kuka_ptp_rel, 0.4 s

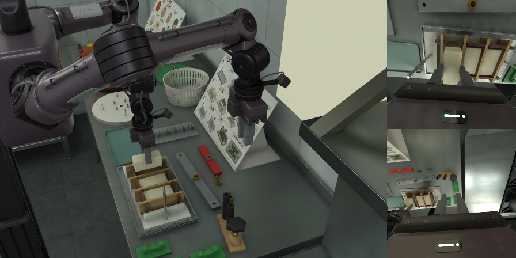R joints 139 42 -141 87 -79 35 -57, 526 -341 392, 0 1 -100, -1 -100 -1, 24. L joints 93 10 -117 109 -63 -6 6, 345 2 126, 0 -1 -100, -1 -100 1, 40. Torso joints 882. Base. Camera 124 -1076 1008, 28 77 -58, 94 -35 -2

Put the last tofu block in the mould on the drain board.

L: PTP_REL {A1 -0.60, A2 -0.25, A3 -0.39, A4 -0.80, A5 0.37, A6 -0.31, A7 -0.27}
L: GRIP(38.9)
